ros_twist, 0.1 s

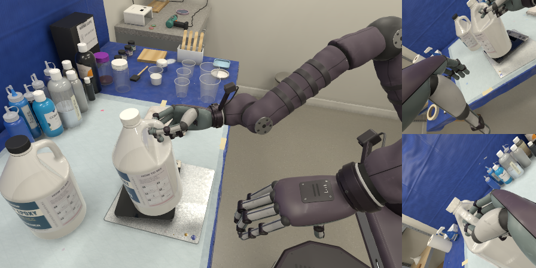R 798 17 312, 45 89 -5, 88 -46 -10, 0, tips 18 53 133, 20 59 140, 5 35 135, -9 36 58, -23 36 51. L 522 183 308, 0 0 -100, -100 0 0, 114, tips 15 24 137, 21 -109 141, 4 -109 141, -13 -110 136, -28 -111 118. Camera 657 428 713, 8 -74 -67, -98 -17 8

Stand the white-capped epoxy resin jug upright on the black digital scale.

right_twist: {linear: {x: 0.024, y: -0.003, z: -0.012}, angular: {x: 0.00, y: 0.00, z: 0.00}}
right_gripper: {position: 0.000}
right_thumb: {thumb_x: 0.000, thumb_y: 0.000, thumb_z: 0.000}
right_index: {index_x: 0.000, index_y: 0.000, index_z: 0.000}
right_middle: {middle_x: 0.000, middle_y: 0.000, middle_z: 0.000}
right_ring: {ring_x: 0.000, ring_y: 0.000, ring_z: 0.000}
right_little: {little_x: 0.000, little_y: 0.000, little_z: 0.000}
left_twist: {linear: {x: 0.000, y: -0.001, z: 0.000}, angular: {x: 0.00, y: 0.00, z: 0.00}}
left_gripper: {position: 0.114}
left_thumb: {thumb_x: 0.000, thumb_y: 0.000, thumb_z: 0.000}
left_index: {index_x: 0.000, index_y: 0.000, index_z: 0.000}
left_middle: {middle_x: 0.000, middle_y: 0.000, middle_z: 0.000}
left_ring: {ring_x: 0.000, ring_y: 0.000, ring_z: 0.000}
left_little: {little_x: 0.000, little_y: 0.000, little_z: 0.000}
